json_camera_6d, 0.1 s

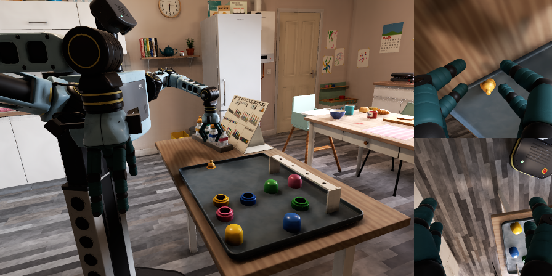R -155 83 436, 5 96 29, -16 -28 95, 112, tips 19 -66 131, 19 66 131, -19 66 131, -19 -66 131. L 23 2 1255, 4 95 30, 97 3 -23, 42, tips 18 29 131, 19 -29 131, -19 -29 131, -19 29 131. Base. Camera 492, -5 -96 -29
{"right": {"position": [-0.155, 0.083, 0.436], "rotation": [-0.986, 0.094, -0.137, -0.158, -0.276, 0.948], "gripper": 0.112, "thumb": [0.019, -0.066, 0.131], "index": [0.019, 0.066, 0.131], "middle": [-0.019, 0.066, 0.131], "ring": [-0.019, -0.066, 0.131]}, "left": {"position": [0.023, 0.002, 1.255], "rotation": [0.229, -0.302, 0.925, 0.972, 0.028, -0.231], "gripper": 0.042, "thumb": [0.018, 0.029, 0.131], "index": [0.019, -0.029, 0.131], "middle": [-0.019, -0.029, 0.131], "ring": [-0.019, 0.029, 0.131]}, "base": [0.000, 0.000, 0.000]}

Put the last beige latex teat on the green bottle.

{"right": {"position": [-0.156, 0.083, 0.436], "rotation": [-0.986, 0.095, -0.137, -0.158, -0.277, 0.948], "gripper": 0.112, "thumb": [0.019, -0.066, 0.131], "index": [0.019, 0.066, 0.131], "middle": [-0.019, 0.066, 0.131], "ring": [-0.019, -0.066, 0.131]}, "left": {"position": [0.024, 0.047, 1.191], "rotation": [-0.178, -0.282, 0.943, 0.983, -0.098, 0.156], "gripper": 0.042, "thumb": [0.018, 0.029, 0.131], "index": [0.019, -0.029, 0.131], "middle": [-0.019, -0.028, 0.131], "ring": [-0.019, 0.029, 0.131]}, "base": [0.000, 0.000, 0.000]}
